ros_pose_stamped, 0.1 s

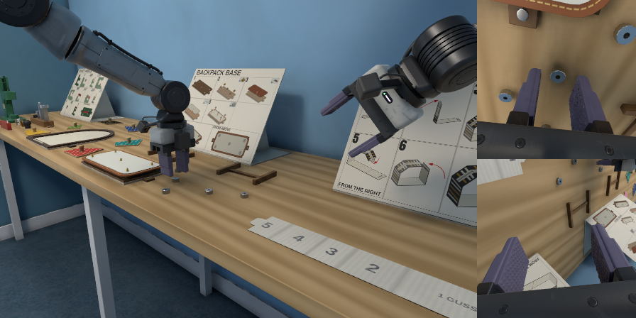R -45 -42 174, 48 59 -65, 41 50 76, 71. L 197 282 35, 0 0 -100, 71 -70 0, 34. Base. Camera -569 145 275, 96 -2 -27, -3 -100 -1
right_pose: {position: {x: -0.0454, y: -0.0425, z: 0.1738}, orientation: {x: 0.305, y: 0.854, z: 0.397, w: 0.141}}
right_gripper: {position: 0.0705}
left_pose: {position: {x: 0.1971, y: 0.2825, z: 0.0351}, orientation: {x: -0.923, y: -0.384, z: 0.000, w: 0.001}}
left_gripper: {position: 0.0344}
base: {forward: 0.0000, left: 0.0000, turn_left: 0.000}

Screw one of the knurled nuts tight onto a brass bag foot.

right_pose: {position: {x: -0.0453, y: -0.0426, z: 0.1740}, orientation: {x: 0.305, y: 0.855, z: 0.396, w: 0.140}}
left_pose: {position: {x: 0.1982, y: 0.2815, z: 0.0184}, orientation: {x: -0.923, y: -0.384, z: 0.000, w: 0.000}}
base: {forward: 0.0001, left: 0.0001, turn_left: 0.000}
